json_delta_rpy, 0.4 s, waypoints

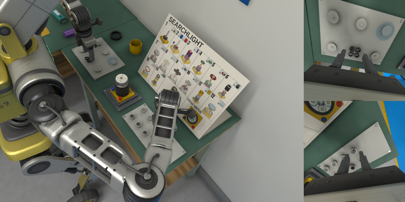R 373 -293 48, 0 0 -100, -28 -96 0, 30. L 278 208 46, 0 0 -100, 11 -99 0, 52. Base. Camera 89 -610 860, 32 46 -83, 87 -49 6

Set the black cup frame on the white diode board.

{"right": {"position": {"x": -0.1, "y": 0.1, "z": 0.2}}, "left": {"position": {"x": -1.7, "y": -0.8, "z": -20.1}, "rotation": {"roll": 0.0, "pitch": 0.0, "yaw": 0.9}}}
